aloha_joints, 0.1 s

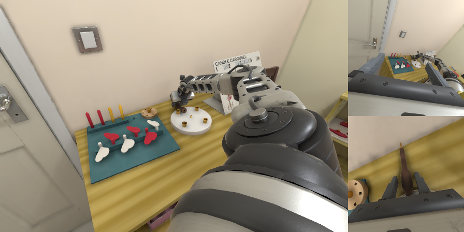R joints 55 77 -77 57 -99 34 24, 459 -699 33, 47 -34 -81, -60 -80 0, 44. L joints 61 33 13 127 -81 94 24, 345 166 499, 45 -88 -17, -86 -48 20, 110. Torso joints 420. Base. Head -58 37. Camera 87 -74 488, 43 -68 -60, -84 -54 0
[1.064, 0.576, 0.222, 2.210, -1.417, 1.647, 0.412, 1.00, 0.963, 1.350, -1.352, 0.998, -1.728, 0.597, 0.423, 0.40, 0.420, 0.000, 0.000, 0.000, -1.006, 0.639]

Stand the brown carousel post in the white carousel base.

[1.064, 0.575, 0.222, 2.209, -1.416, 1.647, 0.412, 1.00, 0.960, 1.353, -1.351, 1.000, -1.726, 0.596, 0.422, 0.19, 0.420, 0.000, 0.000, 0.000, -1.005, 0.638]
